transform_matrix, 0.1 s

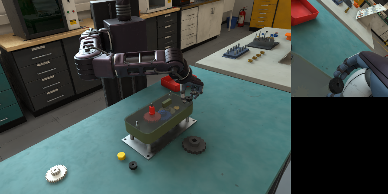R 464 99 114, 0 0 -100, -28 96 0, 32, tips 13 17 104, 20 59 105, 5 64 105, -8 34 56, -17 33 50. Camera 1030 -273 518, -81 29 -51, 37 93 -6
matrix: -0.960 -0.279 -0.002 0.464 -0.279 0.960 0.000 0.099 0.002 0.001 -1.000 0.114; gripper: 0.032; thumb: 0.013 0.017 0.104; index: 0.020 0.059 0.105; middle: 0.005 0.064 0.105; ring: -0.008 0.034 0.056; little: -0.017 0.033 0.050

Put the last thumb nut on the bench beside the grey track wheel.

matrix: -0.960 -0.280 0.000 0.464 -0.280 0.960 0.001 0.099 0.000 0.001 -1.000 0.116; gripper: 0.028; thumb: 0.013 0.020 0.104; index: 0.020 0.055 0.105; middle: 0.005 0.066 0.105; ring: -0.008 0.034 0.055
